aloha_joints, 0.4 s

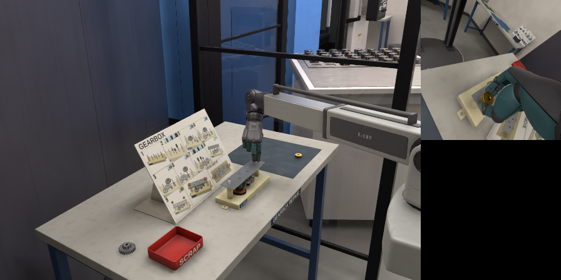R joints 26 85 293 25 -113 -136, 686 -237 110, 1 0 -100, -42 91 0, 24, tips 16 27 121, 24 67 123, 6 67 123, -8 29 64, -17 31 57. Torso joints 711. Base. Camera 22 999 778, 54 -75 -39, -82 -57 -3
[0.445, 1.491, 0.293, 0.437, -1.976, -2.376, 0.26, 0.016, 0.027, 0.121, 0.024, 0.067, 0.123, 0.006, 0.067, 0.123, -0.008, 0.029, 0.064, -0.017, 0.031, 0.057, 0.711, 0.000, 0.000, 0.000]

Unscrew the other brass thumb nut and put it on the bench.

[0.445, 1.510, 0.293, 0.439, -1.994, -2.368, 0.10, 0.016, 0.044, 0.116, 0.023, 0.058, 0.121, 0.006, 0.057, 0.119, -0.008, 0.029, 0.063, -0.017, 0.031, 0.058, 0.711, 0.000, 0.000, 0.000]
